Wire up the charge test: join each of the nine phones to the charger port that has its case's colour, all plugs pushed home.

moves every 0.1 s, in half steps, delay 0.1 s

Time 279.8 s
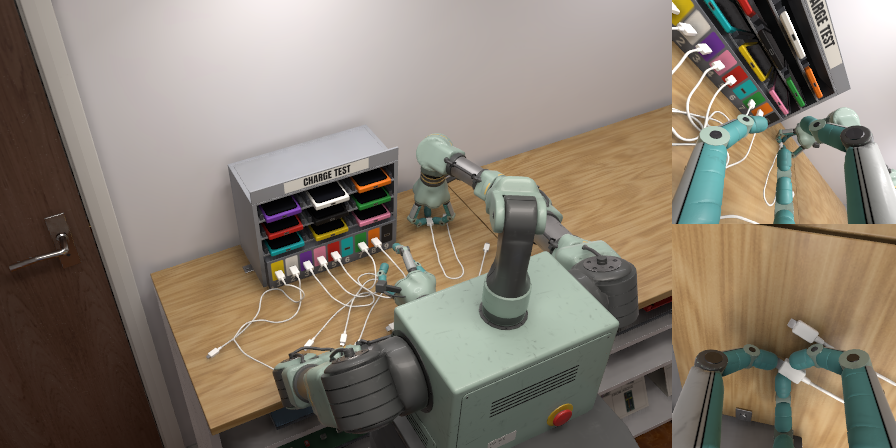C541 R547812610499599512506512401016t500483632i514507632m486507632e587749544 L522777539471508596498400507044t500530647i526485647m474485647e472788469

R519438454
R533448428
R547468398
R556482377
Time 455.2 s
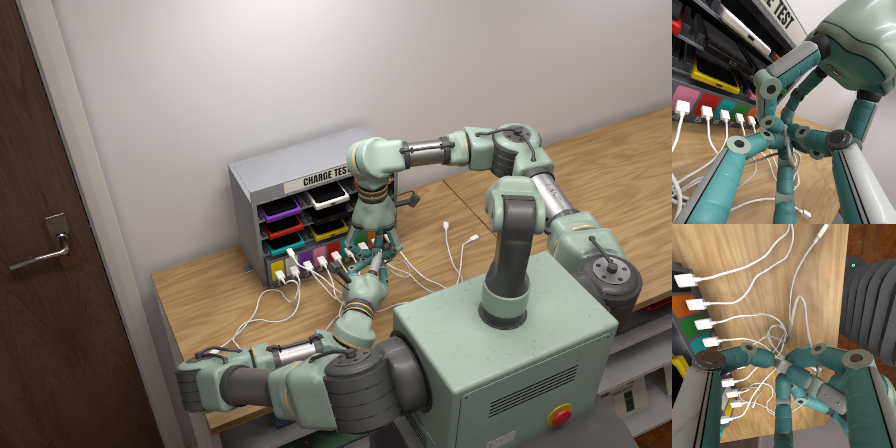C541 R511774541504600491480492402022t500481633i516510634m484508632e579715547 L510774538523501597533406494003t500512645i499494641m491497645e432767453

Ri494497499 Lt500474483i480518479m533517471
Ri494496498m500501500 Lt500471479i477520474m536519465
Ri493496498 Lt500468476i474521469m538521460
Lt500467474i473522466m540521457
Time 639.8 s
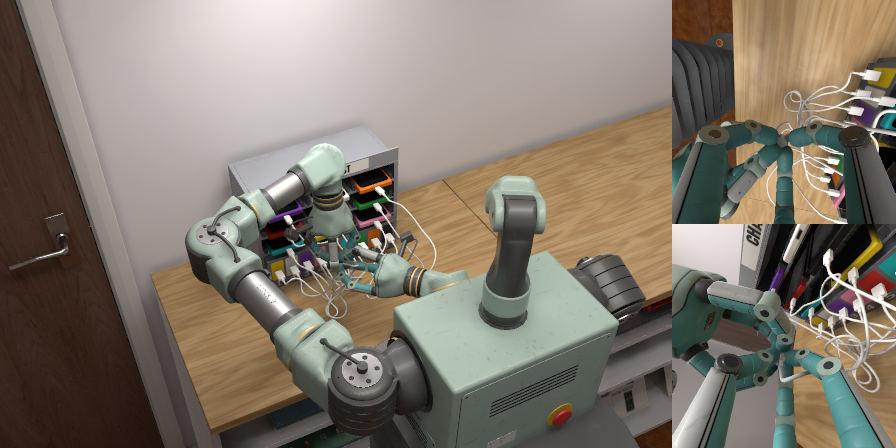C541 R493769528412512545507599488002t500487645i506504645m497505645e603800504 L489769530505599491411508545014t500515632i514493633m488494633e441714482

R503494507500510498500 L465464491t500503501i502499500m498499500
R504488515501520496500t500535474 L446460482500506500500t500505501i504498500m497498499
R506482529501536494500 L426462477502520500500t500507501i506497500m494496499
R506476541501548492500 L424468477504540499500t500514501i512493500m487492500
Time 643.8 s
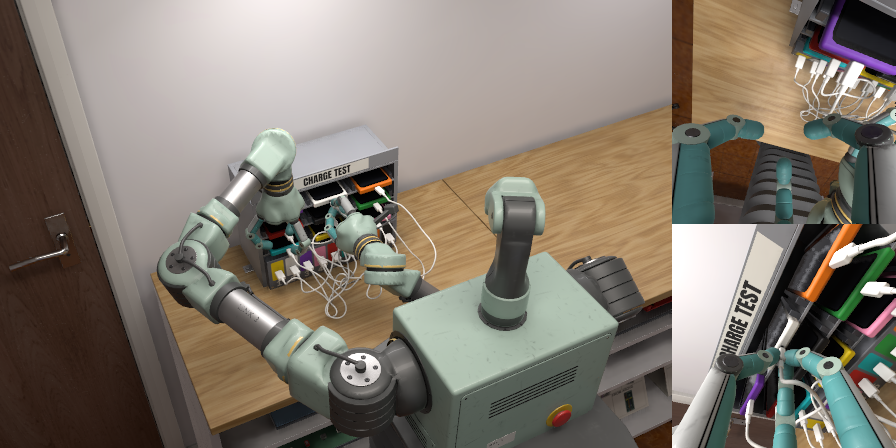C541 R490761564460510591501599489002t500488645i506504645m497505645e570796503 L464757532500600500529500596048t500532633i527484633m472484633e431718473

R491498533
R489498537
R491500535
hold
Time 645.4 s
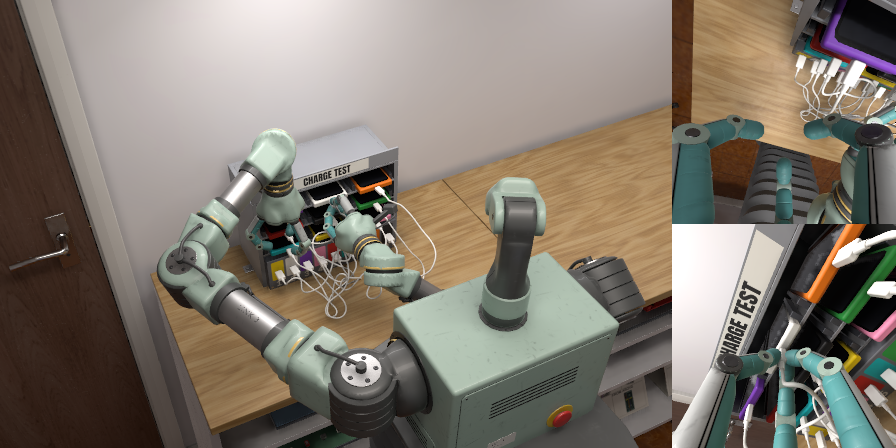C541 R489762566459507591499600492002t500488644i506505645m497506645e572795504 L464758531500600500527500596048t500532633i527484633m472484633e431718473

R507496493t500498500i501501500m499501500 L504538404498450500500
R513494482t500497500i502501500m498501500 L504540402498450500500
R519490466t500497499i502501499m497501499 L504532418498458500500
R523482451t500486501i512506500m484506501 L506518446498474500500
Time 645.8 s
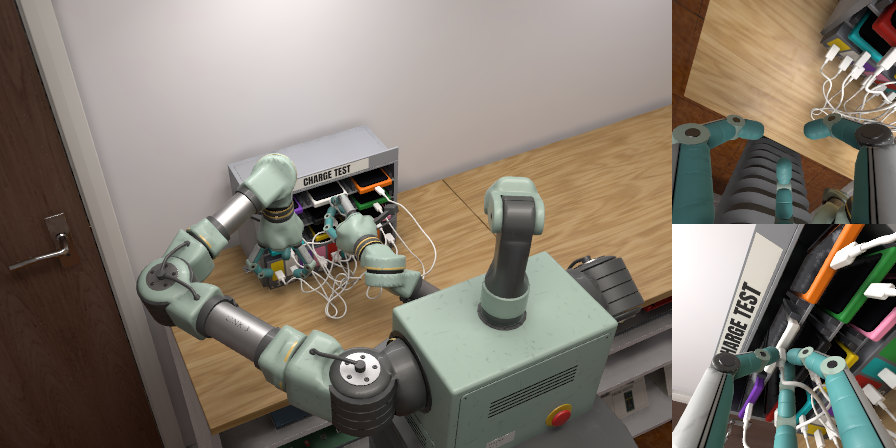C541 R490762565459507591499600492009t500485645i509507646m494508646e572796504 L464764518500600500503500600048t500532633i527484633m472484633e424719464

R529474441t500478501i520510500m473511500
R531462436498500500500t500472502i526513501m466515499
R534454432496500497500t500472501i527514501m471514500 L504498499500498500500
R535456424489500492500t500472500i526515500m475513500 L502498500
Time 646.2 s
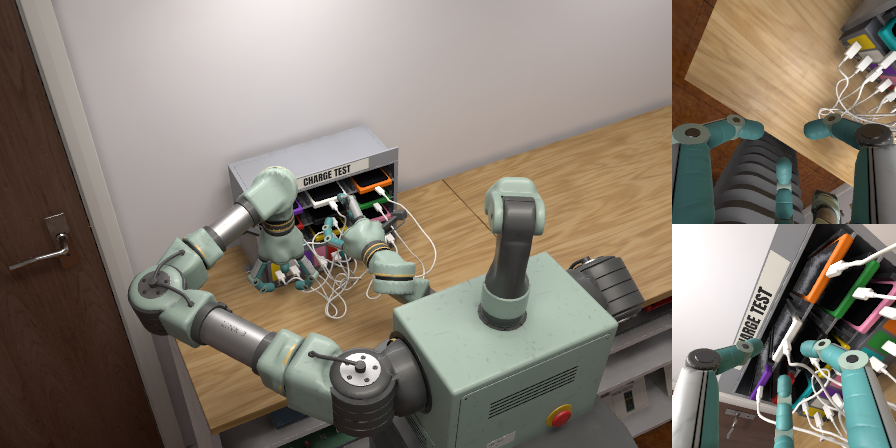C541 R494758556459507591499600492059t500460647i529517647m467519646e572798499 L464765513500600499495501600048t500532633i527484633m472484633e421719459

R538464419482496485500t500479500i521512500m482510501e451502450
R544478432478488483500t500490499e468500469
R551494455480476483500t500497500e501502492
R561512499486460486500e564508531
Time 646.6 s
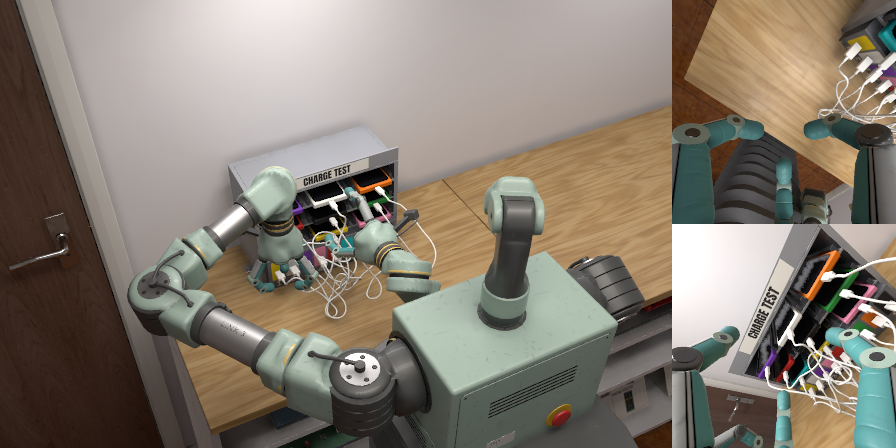C541 R500753544457518588507598483108t500437646i553531647m446531647e566799492 L464765513500600500494500600048t500532633i527484633m472484633e421719459

R572524533489446490500e633508572
R583530556495438493500e696494601
R587530557497438495500
R579522538496448497500
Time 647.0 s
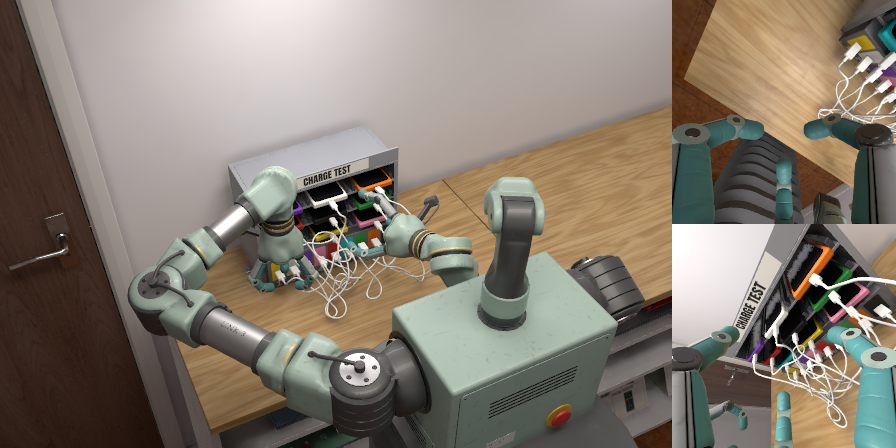C541 R509757549436526572518597481110t500437647i554531647m445531647e581801499 L464766513500600500495500600048t500532633i527484633m472484633e422719459

R567514514496460499500
R543506498
hold
R507498497500496500500
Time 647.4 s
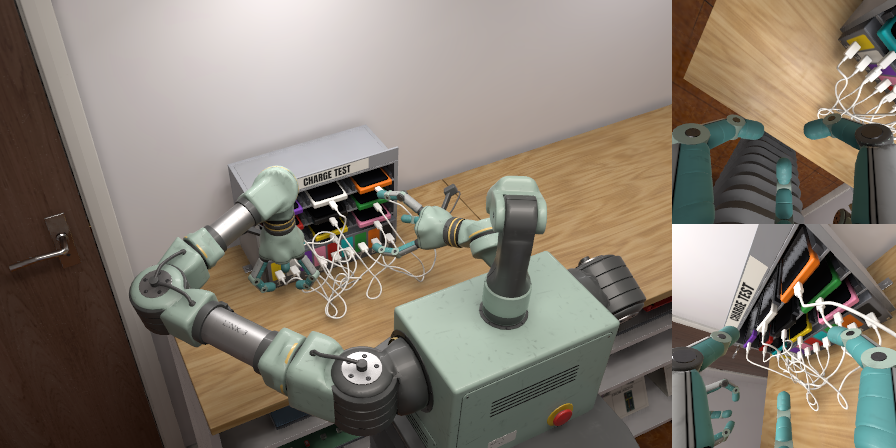C541 R519760552422528557522596483110t500437647i554531647m445531647e610796510 L465765513500600500494500600048t500532633i527484633m472484633e421719459

R502498498
hold
hold
R498486502
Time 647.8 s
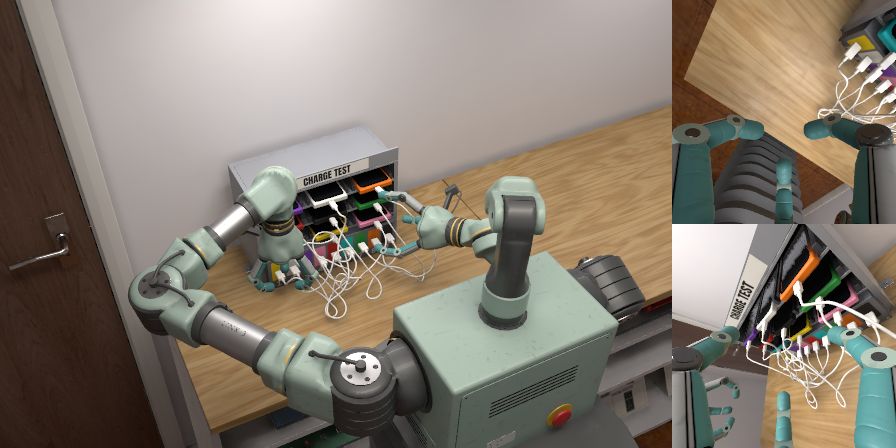C541 R519760552422528556523596484110t500437647i554531647m445531647e613795510 L464766513500600500494500600048t500532633i527484633m472484633e421719459

R493472505
R487446508e465472544
R484426510e453456560
R482408510e443442573
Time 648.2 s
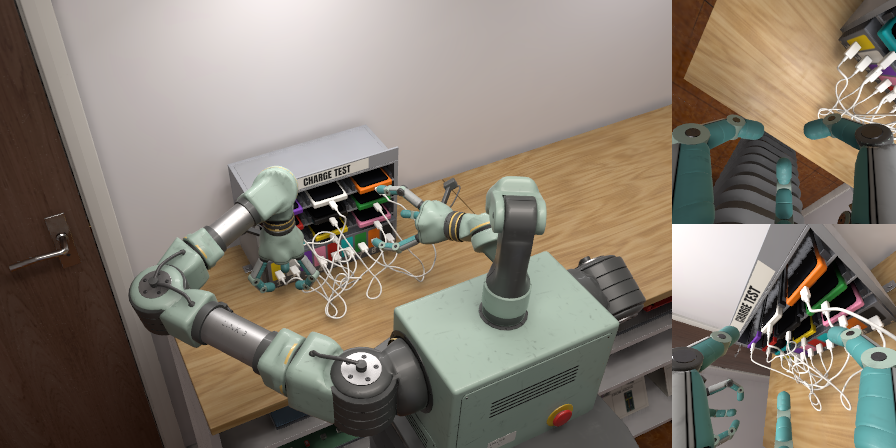C541 R518756553422528556522596484110t500437647i554531647m445531647e611793513 L464765513500600500495500600048t500532633i527484633m472484633e421719459

R483404508e445434575
R488418502e454440564
R494438497e469454546
R499462496
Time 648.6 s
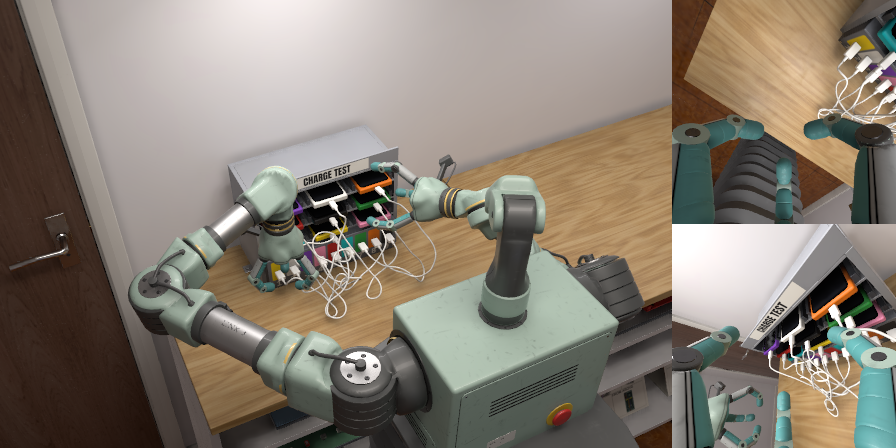C541 R515742554422528556523596484110t500437647i554531647m445531647e602784524 L464766513500600500495500600048t500532633i527484633m472484633e421719459

hold
hold
hold
hold
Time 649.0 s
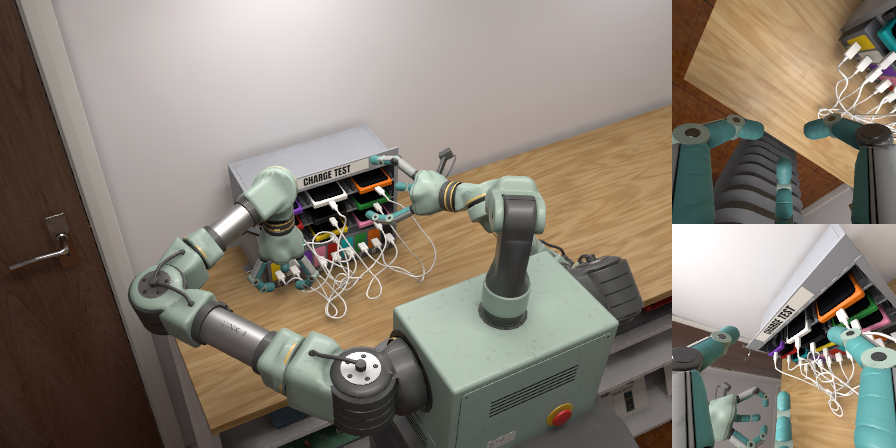C541 R515739554422528556523596484110t500437647i554531647m445531647e600780527 L464765513500600500495500600048t500532633i527484633m472484633e421719459

hold
hold
R501496496
hold
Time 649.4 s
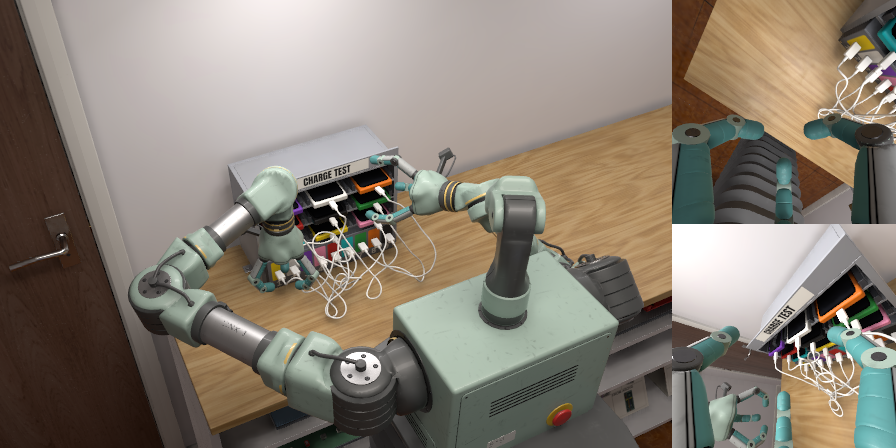C541 R515739554422528556523596484110t500437647i554531647m445531647e600780528 L464765513500600500494500600048t500532633i527484633m472484633e421719459

hold
hold
hold
hold
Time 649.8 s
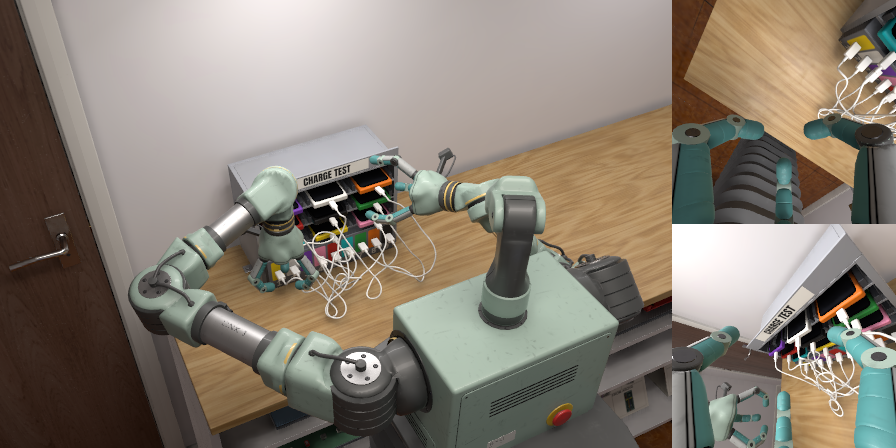C541 R515739554422528556523596484110t500437647i554531647m445531647e600780528 L464765513500600500494500600048t500532633i527484633m472484633e421719459

done
